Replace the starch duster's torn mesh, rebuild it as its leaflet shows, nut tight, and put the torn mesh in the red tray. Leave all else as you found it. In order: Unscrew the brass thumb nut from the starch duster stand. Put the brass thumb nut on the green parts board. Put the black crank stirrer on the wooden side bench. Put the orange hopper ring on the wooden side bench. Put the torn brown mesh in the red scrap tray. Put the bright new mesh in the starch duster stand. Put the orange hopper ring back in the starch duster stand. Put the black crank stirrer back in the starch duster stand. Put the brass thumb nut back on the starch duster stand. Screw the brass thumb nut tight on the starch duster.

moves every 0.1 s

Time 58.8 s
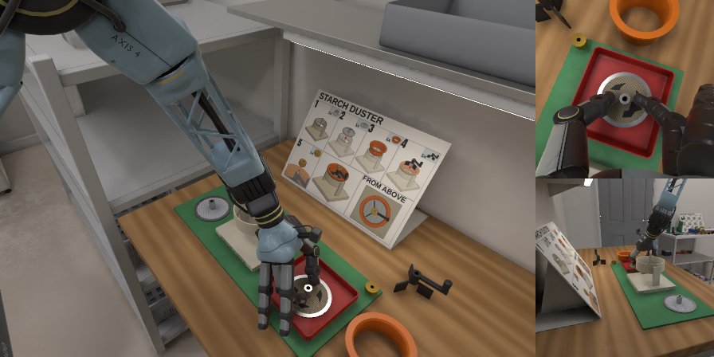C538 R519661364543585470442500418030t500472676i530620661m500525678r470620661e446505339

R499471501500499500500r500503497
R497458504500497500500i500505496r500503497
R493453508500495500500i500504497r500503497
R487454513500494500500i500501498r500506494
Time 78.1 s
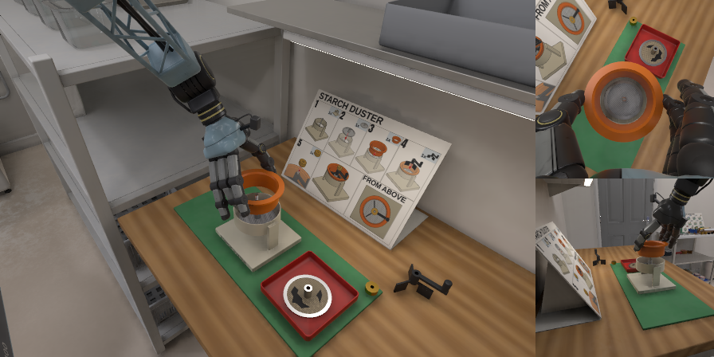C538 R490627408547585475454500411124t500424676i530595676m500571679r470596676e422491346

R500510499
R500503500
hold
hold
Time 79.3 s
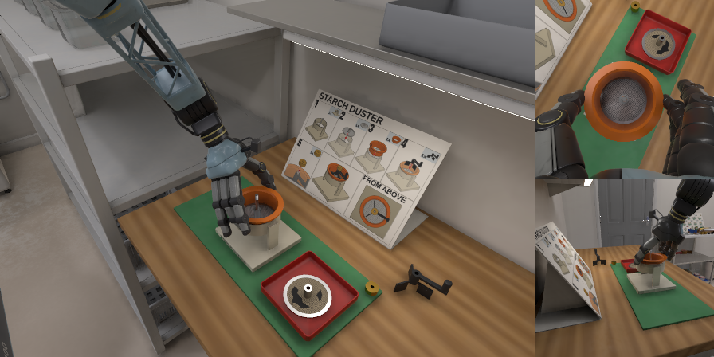C538 R490639408547585476454500411126t500423676i530595676m500572679r470596676e428496352

hold
Rt500499500
Rm500501500
Rt500497501m500503501
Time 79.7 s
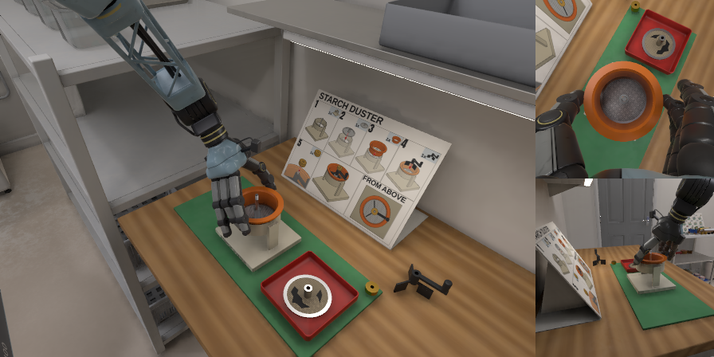C538 R490639408547585476454500411129t500421676i530595676m500573679r470596676e428496352

Rt500492501i500510495m500509500r500510495
Rt500491500i500517491m500510499r500517490
Rt500494499i500519489r500521487
Rt500499499i500515489m500503499r500518487
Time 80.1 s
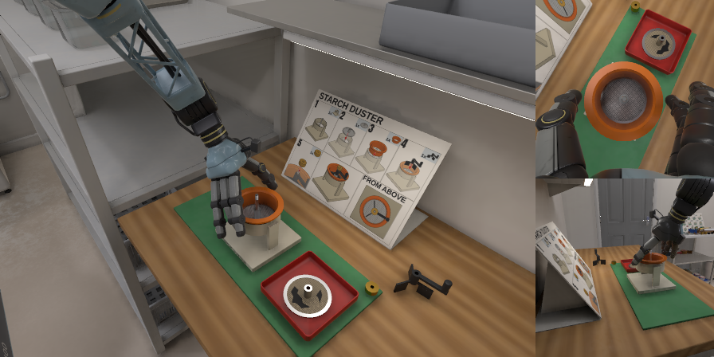C538 R490639408547585476454500411147t500413676i530612667m500583678r470615665e428496352

Ri500511491r500512490
Ri500510492r500507494
hold
Ri500504497r500502498
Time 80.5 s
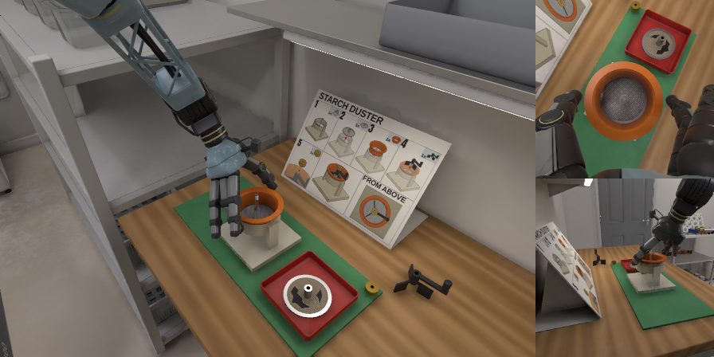C538 R490639408547585476454500411147t500414676i530624658m500584678r470624658e428496352

R500497500r500501499
R500485500
R500472500
R501464499
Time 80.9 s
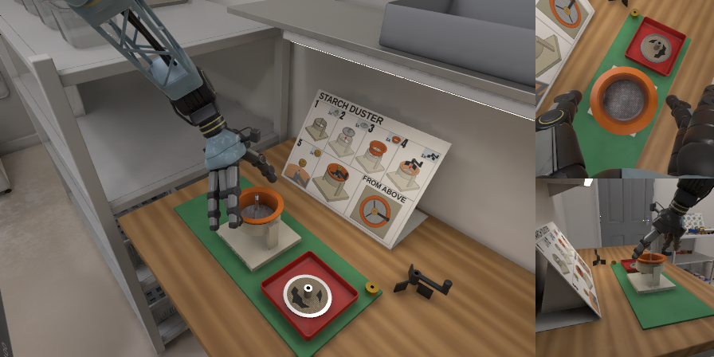C538 R490631408547585476454500411147t500414676i530625657m500584678r470625657e425494349

R505464498t500502500m500498500
R518470493t500505500m500495500
R532478487t500509500m500492500
R544488482t500510500m500490500
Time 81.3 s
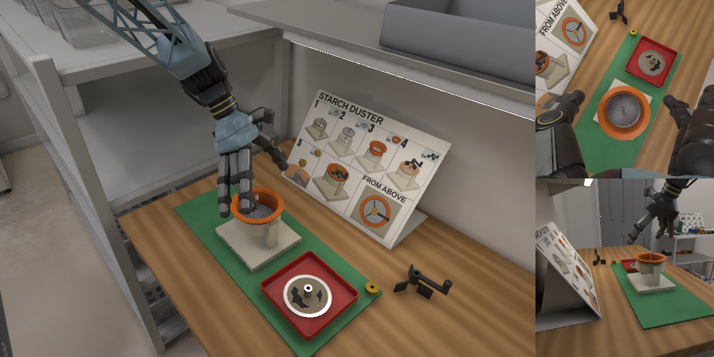C538 R500620404547585476454500411133t500421676i530625657m500577678r470625657e422490342

R549494480t500509500m500490500
R550499480t500507500m500489500
R550503480t500506500m500489500
R551505479t500506500m500489500
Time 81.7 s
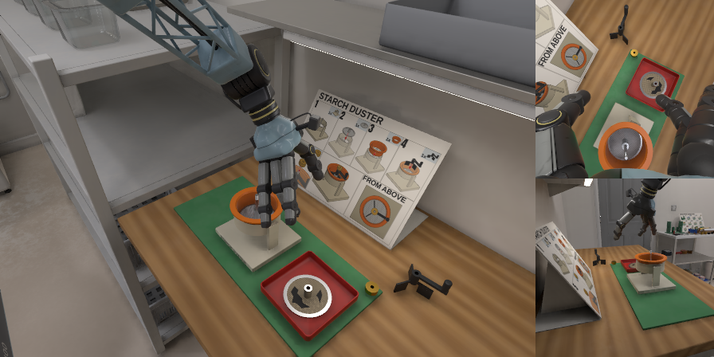C538 R521620396546585475454499411111t500429676i530625657m500563678r470625657e430493338

R551507479t500507500m500489500
R550508480t500508500m500489500
R549510480t500508500m500489500
R549511480t500509500m500488500
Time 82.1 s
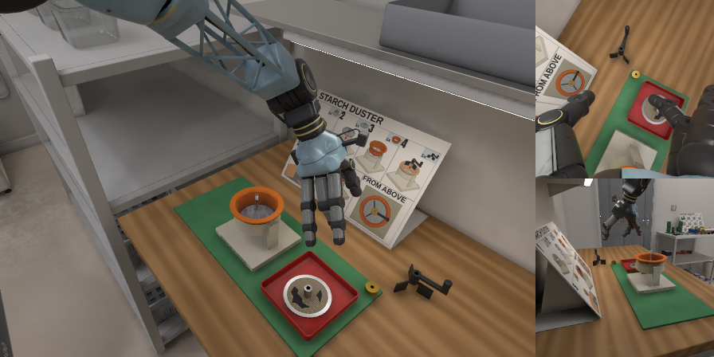C538 R543623387546585475454499411090t500437676i530625657m500550678r470625657e441500335

R549513480t500509500m500488500
R549515481t500509500m500488500
R548517481t500509500m500488500
R547520481t500509500m500488500
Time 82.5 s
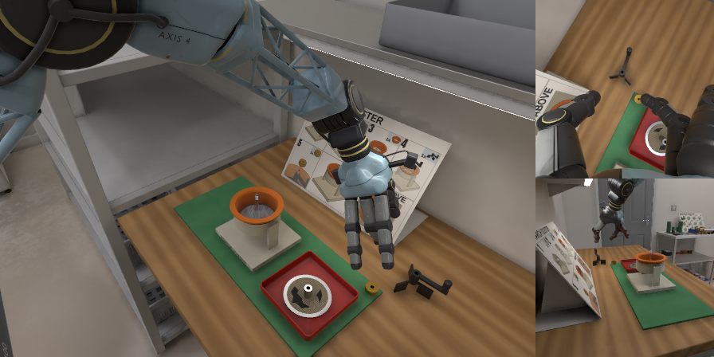C538 R564630378546585475454499411066t500447676i530625657m500536678r470625657e453510333

R545523482t500510500m500489500
R539527484t500510500m500495500
R532529488t500511500m500496500
R519526493t500512500
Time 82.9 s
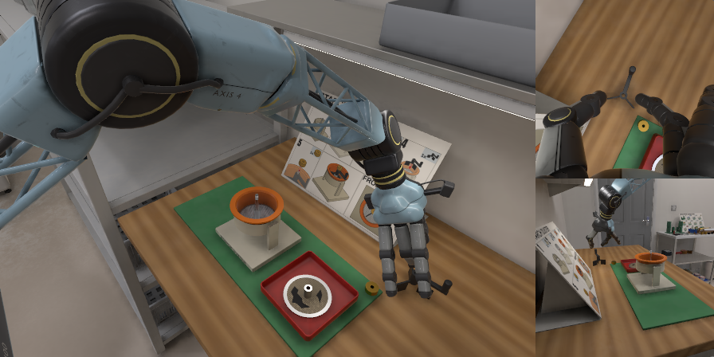C538 R579642371546585475454499411046t500458676i530625657m500528678r470625657e465523331

R507520498t500512500
R500510501t500502499m500497499
Rt500504498i500498501m500493498r500497503
Rt500504499i500500499m500501500r500500501
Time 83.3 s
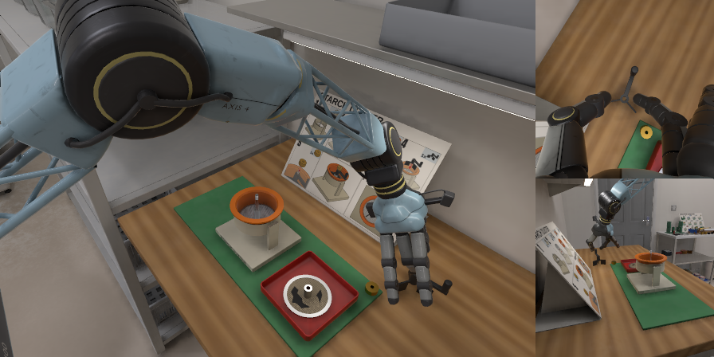C538 R580645371547585475454500411034t500466675i530623658m500523677r470624658e467526332

Rt500505500i500501499m500502501
R499502500
R500511499t500501500m500499500
R500521498t500504499i500496504m500492498r500499501
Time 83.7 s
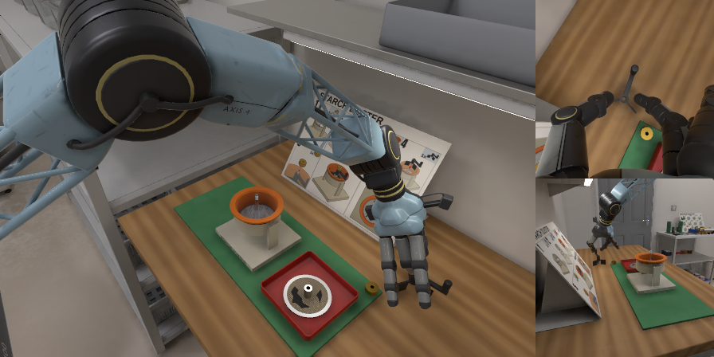C538 R580649371547585475454500411033t500469676i530625657m500525678r470623658e467527332

R500526499t500502500i500499500m500501500r500501498
R499523500
R499518501i500502498r500503497
R500512501i500503497r500503497
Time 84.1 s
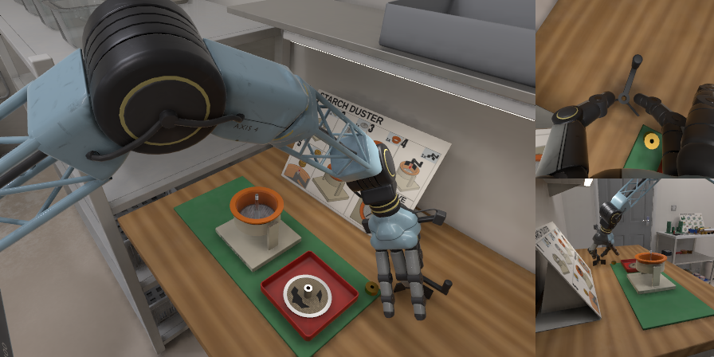C538 R580658371547585475454500411032t500471675i530621660m500526678r470621660e470532334

R500506500i500503497r500503497
Ri500505496r500503497
Rr500503497
Rt500501500i500505496m500498500r500505495
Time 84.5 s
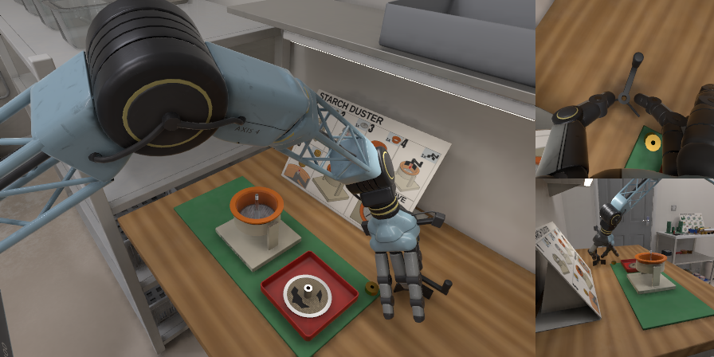C538 R580659371547585475454500411032t500471676i530623659m500526678r470619662e471532334

Rt500504500m500495500
Rt500508500m500491500
Rt500510500m500495500
Rt500504500m500495500
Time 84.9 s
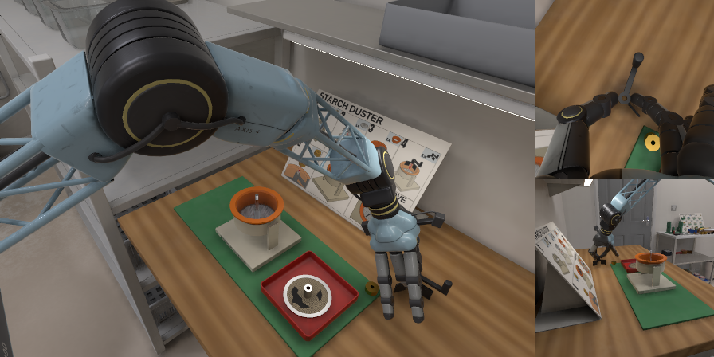C538 R580659371547585476454500411018t500479676i530625657m500520678r470619662e471532334

Rt500504500m500496500
Rt500502499i500499501m500494498r500505496
Rt500508497i500496504m500486494r500502498
Rt500513494i500493506m500479490r500497502
Rt500514494i500491508m500479490r500493505
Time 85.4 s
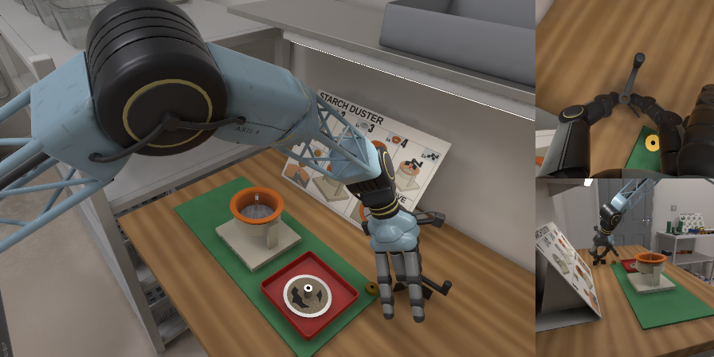C538 R580659371547585475454500411013t500480675i530621661m500517677r470617663e471532334

Rt500514494i500490507m500479491r500494505
Ri500493505r500497502
Ri500493504r500499501
Ri500492505
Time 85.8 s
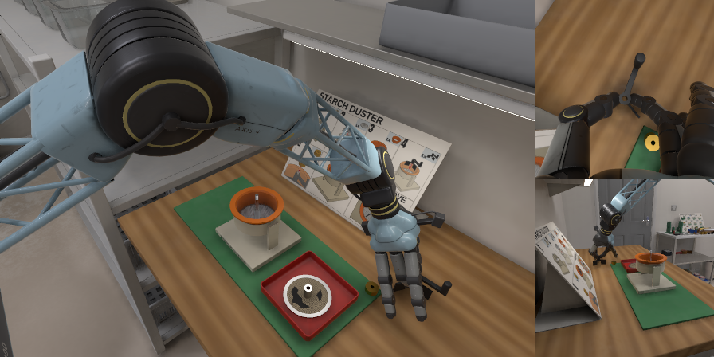C538 R580659371547585476454500411013t500481675i530610668m500517677r470610669e471532334

Ri500492505r500497502
R499497500i500492504r500498501
R496484502
R491470504i500496502r500498501
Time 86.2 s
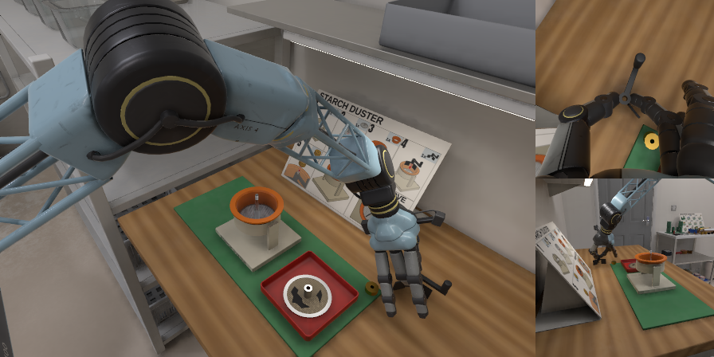C538 R579657371547585475454500411013t500481675i530600674m500517677r470607671e470531334

R480462509i500495502r500496502
R468464513
R462467516r500496502
R459469517r500496502
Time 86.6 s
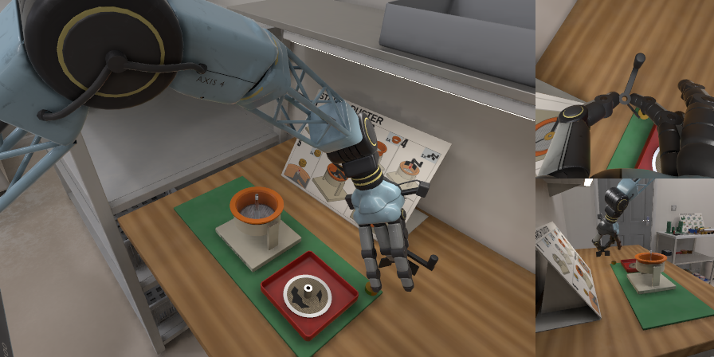C538 R567641376548585476454501411013t500481675i530595676m500517677r470603673e460517333

R457472517
R456475517r500496502
R455476518
R455477518
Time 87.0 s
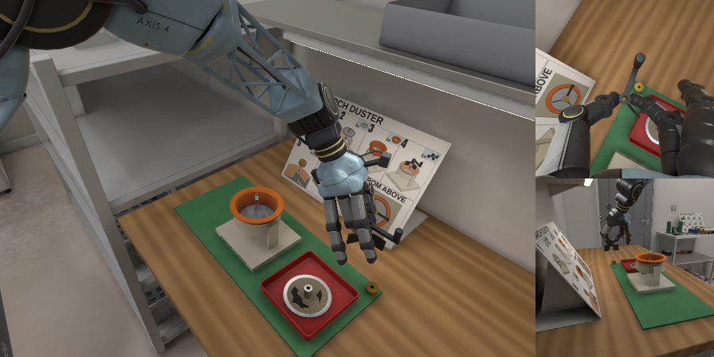C538 R549630384548584476454501411013t500481675i530595676m500517677r470599675e448505335

R455478519r500497501
R454480519
R454481519
R453482520r500498500
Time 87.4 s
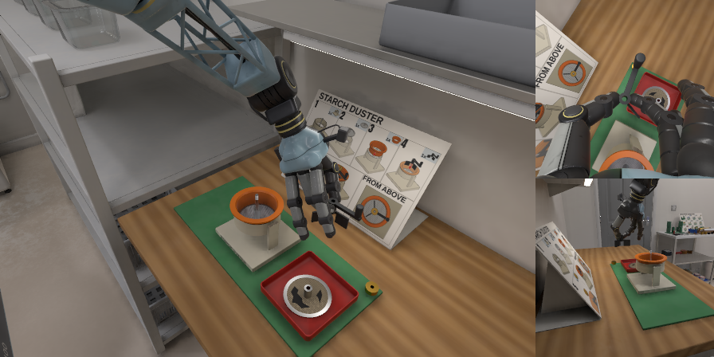C538 R529621392548585476454501411013t500481675i530595676m500517677r470596676e436496336

R453483520
R452485519
R452487519
R452490520
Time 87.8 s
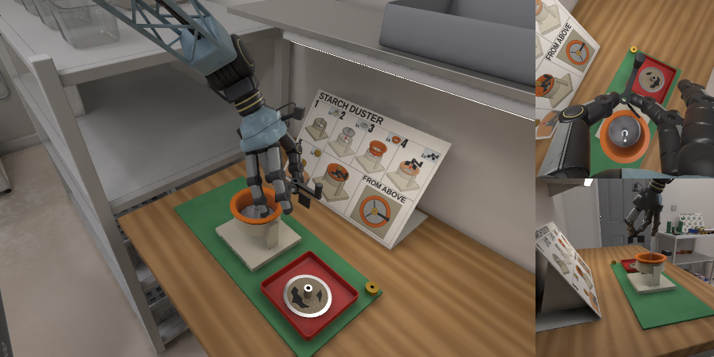C538 R509614400548584476454501411013t500481675i530595676m500517677r470594676e424489338

R454495519
R457501518
R469512513
R482521507
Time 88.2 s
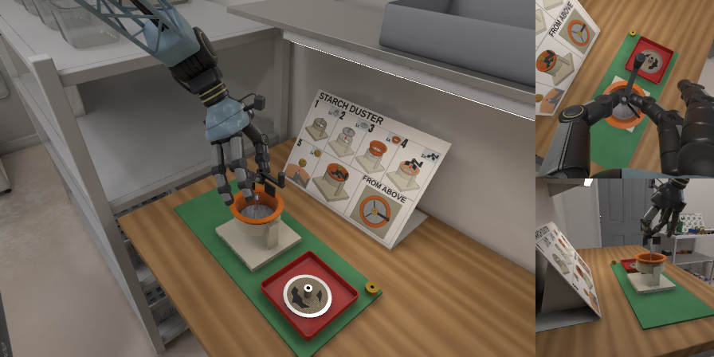C538 R492615408548585476454500411013t500481675i530595676m500517677r470594676e418487341

R493522503
R497518501
R499510500
R500503500
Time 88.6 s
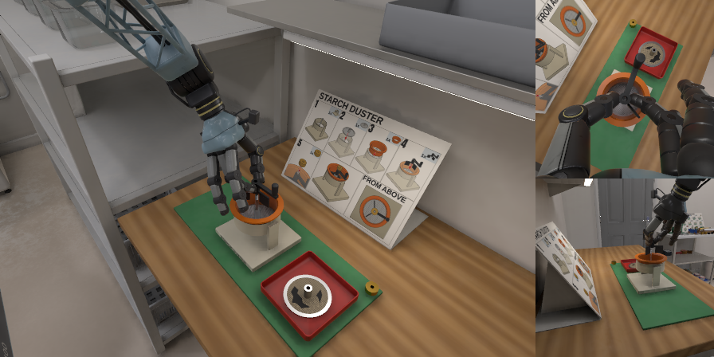C538 R490623409547585475454500411013t500481675i530595676m500517677r470594676e421490344

hold
hold
hold
R501502500
R502503500
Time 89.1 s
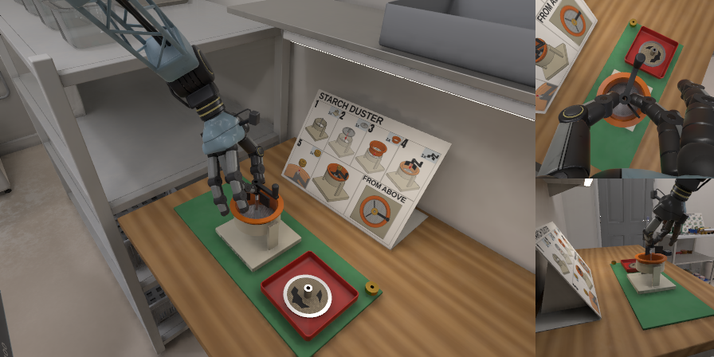C538 R490623409547585476454500411013t500481675i530595676m500517677r470594676e422490345

R502504500
R501504500
R500505500
R499505500
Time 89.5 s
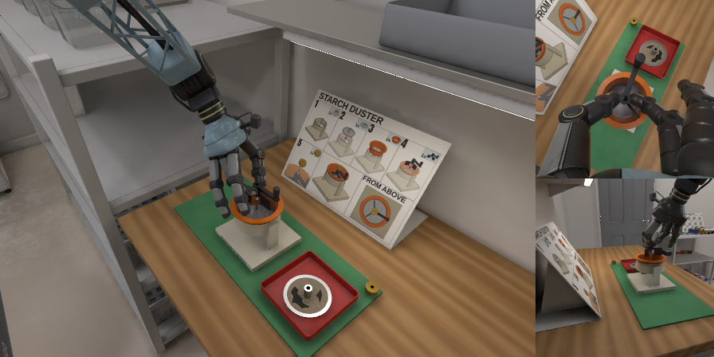C538 R490625409547585476454500411013t500481675i530595676m500517677r470594676e423491345

R499504500
R500503500
R500502500
R500501500
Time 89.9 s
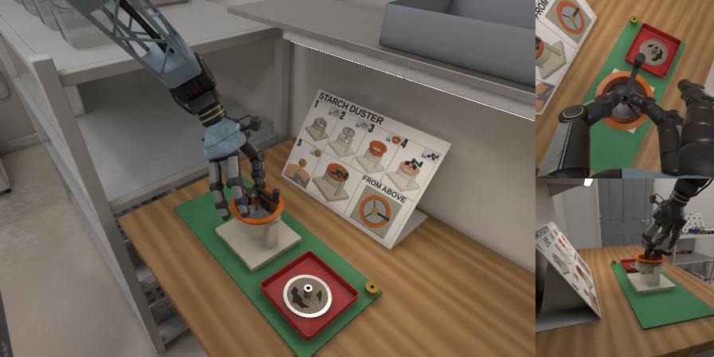C538 R490627409547585476454500411013t500481675i530595676m500517677r470594676e423491346

hold
hold
R500506500
R500512500
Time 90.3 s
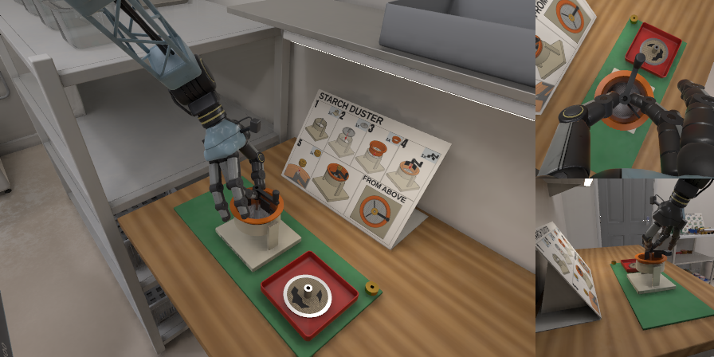C538 R490628409547585476454500411013t500481675i530595676m500517677r470594676e424492346

R500517500
R500519500
R499516500
R500512500t500510496m500484494
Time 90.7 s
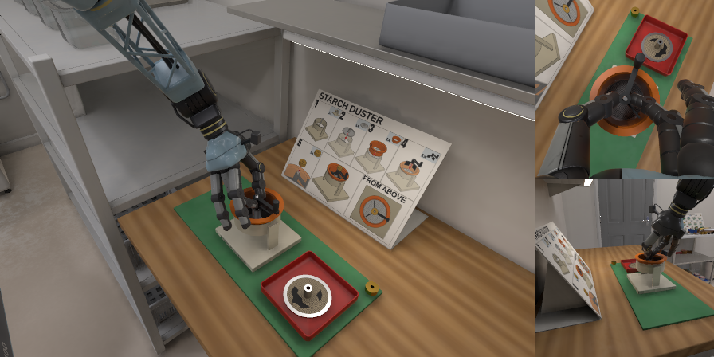C538 R490635409547585476454500411013t500481675i530595676m500517677r470594676e427495349

R499506500t500503499m500494498
Rt500499500m500500499
R500500500m500501500
Rt500499500
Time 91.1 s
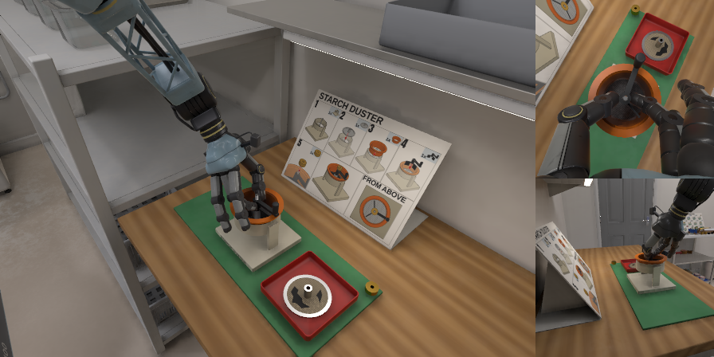C538 R490637409547585476454500411017t500479675i530595676m500519678r470594676e428496350

Rt500499500
Rt500497500i500504498m500503500r500504498
Rt500492500i500512494m500507500r500512494
Ri500520489m500508500r500516491
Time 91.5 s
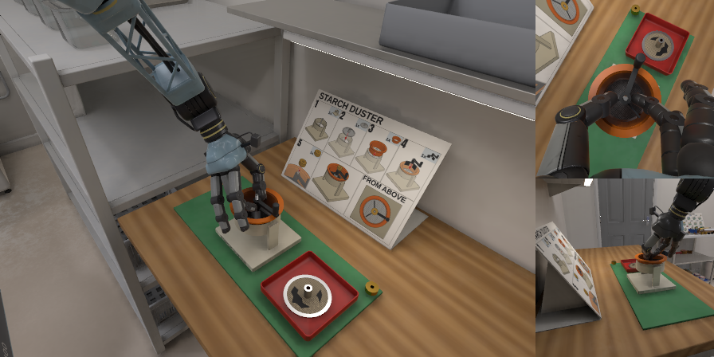C538 R490637409547585476454500411025t500475675i530603672m500523678r470601672e428496350

Rt500495500i500520488m500505500r500520488
Ri500516489
Ri500510492r500510494
Rt500500501r500507494
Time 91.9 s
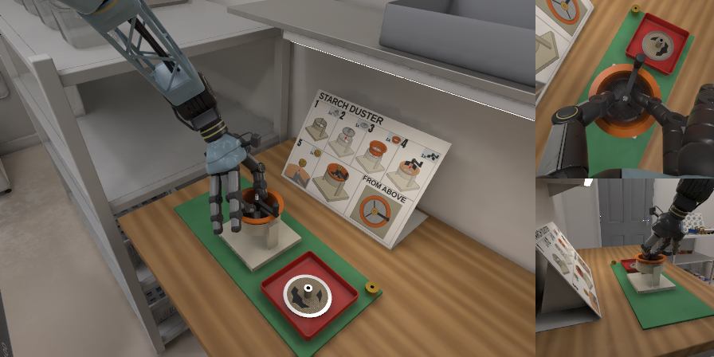C538 R490637409547585476454500411032t500471675i530622660m500526678r470620661e428496350

Ri500503497r500506495
Ri500502498
Ri500502498r500503497
Ri500504496r500503497
R500500499
Rr500503497
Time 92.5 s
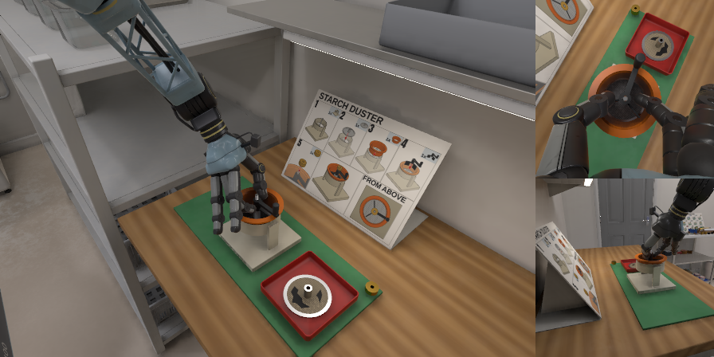C538 R490637409547585476454500411032t500471676i530622659m500526678r470619662e428496350

Ri500504496
Rr500503497
Rr500503497
Rr500503497
R500492500
R500479500r500505496
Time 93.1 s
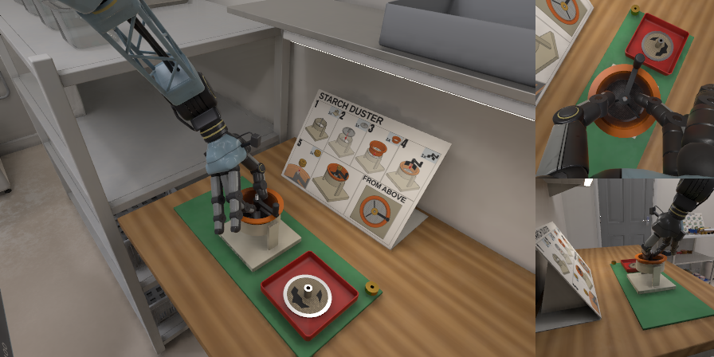C538 R490636409547585476454500411032t500471676i530622659m500526678r470616665e427495350

R501469499t500496500m500504501
R503468497500498500500
R513474492500496501500m500503500r500505496
R526482484500494501500r500505496
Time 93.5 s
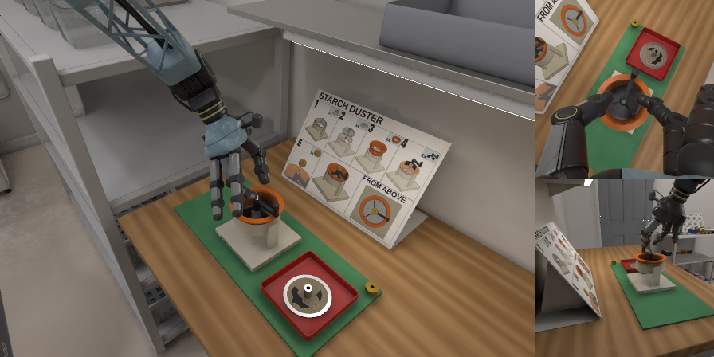C538 R492623407548585477457500410038t500468676i530622659m500530678r470621660e422490343

R537493477500493501500
R542502474500492501500
R542508473500491501500
R542512473500491501500r500502498
